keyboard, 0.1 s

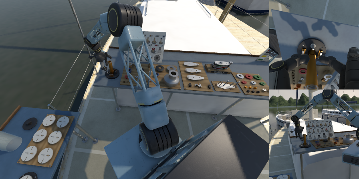R -265 690 802, 20 98 5, -2 -5 100, 26, tips 0 -26 158, 30 114 166, 0 23 160, -30 118 162. Base. Camera 770, 0 79 61, 100 0 0

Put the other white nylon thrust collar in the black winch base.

> d2 r22 q2
